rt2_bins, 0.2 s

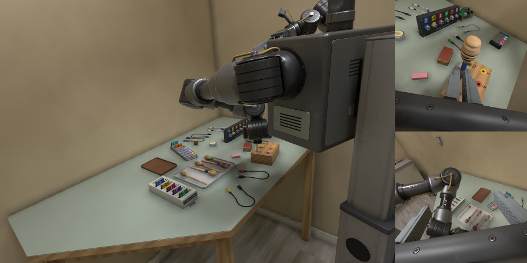R 394 -46 505, 33 88 -35, 93 -36 -4, 110. L 405 -17 135, 68 -56 -47, -64 -77 0, 6. Base. Camera -371 644 543, 85 -40 -34, -46 -88 -11

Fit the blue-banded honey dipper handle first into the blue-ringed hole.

0 128 128 128 128 128 128 0 128 128 124 128 128 128 254 128 128 128
